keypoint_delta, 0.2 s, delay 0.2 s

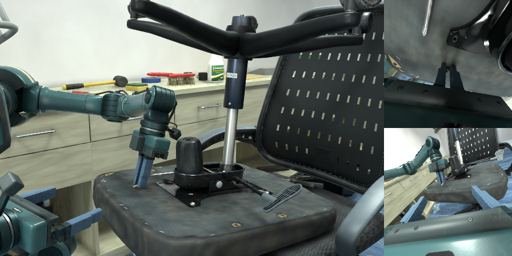R -219 279 620, 51 7 85, 84 13 -52, 110. L -130 332 865, -25 95 -17, 59 0 -81, 11. Camera 988, 0 22 98, 100 1 0

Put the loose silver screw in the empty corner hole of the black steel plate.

L478472492558511540573513525
